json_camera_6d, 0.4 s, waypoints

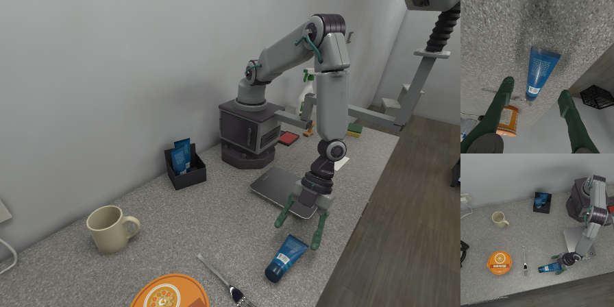R 163 192 561, -29 93 22, 76 37 -53, 80. Camera 539, 2 -84 -54
{"arm": {"position": [0.163, 0.192, 0.561], "rotation": [0.576, -0.014, 0.818, 0.764, 0.365, -0.532], "gripper": 0.080}}

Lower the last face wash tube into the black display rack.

{"arm": {"position": [0.155, 0.238, 0.583], "rotation": [0.580, -0.012, 0.815, 0.760, 0.370, -0.535], "gripper": 0.080}}
